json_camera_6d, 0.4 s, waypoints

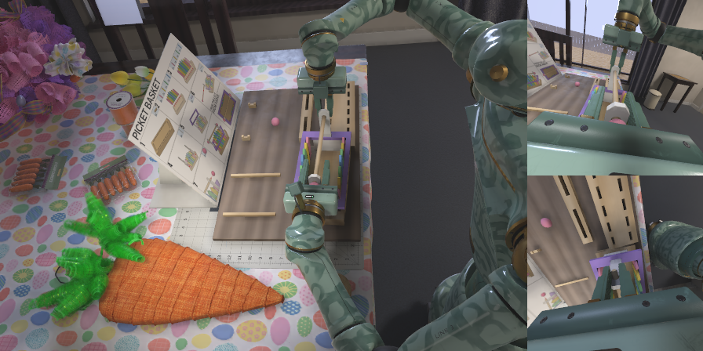R 153 -161 1249, 16 66 74, 97 2 -23, 15. L 120 -21 1135, 18 -76 62, 97 4 -24, 36. Base. Camera 1011, -16 -65 -74
{"right": {"position": [0.153, -0.161, 1.249], "rotation": [0.168, -0.752, 0.637, 0.973, 0.021, -0.231], "gripper": 0.015}, "left": {"position": [0.120, -0.021, 1.135], "rotation": [-0.159, -0.649, -0.744, 0.971, 0.035, -0.238], "gripper": 0.036}, "base": [0.000, 0.000, 0.000]}

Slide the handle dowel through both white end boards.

{"right": {"position": [0.153, -0.164, 1.252], "rotation": [0.167, -0.752, 0.638, 0.973, 0.021, -0.231], "gripper": 0.033}, "left": {"position": [0.120, -0.023, 1.136], "rotation": [-0.159, -0.649, -0.744, 0.971, 0.035, -0.238], "gripper": 0.003}, "base": [0.000, 0.000, -0.001]}
